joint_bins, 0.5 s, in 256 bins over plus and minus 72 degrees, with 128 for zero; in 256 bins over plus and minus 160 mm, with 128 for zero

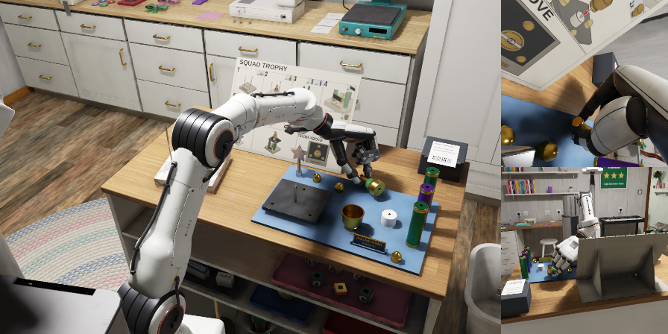R joints 22 33 80 -73 62 24, 642 -418 828, -40 -42 -81, 72 -69 1, 4, tips 21 47 177, 23 83 178, 9 62 100, -14 57 89, -30 56 80. Torso joints 308. Base. Camera -438 -347 1650, 78 19 -59, 20 -98 -5

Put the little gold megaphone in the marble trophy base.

133 122 130 131 126 121 0 128 128 128 128 128 128 128 128 126 127 130 126 127 128 126 128 128 128 128
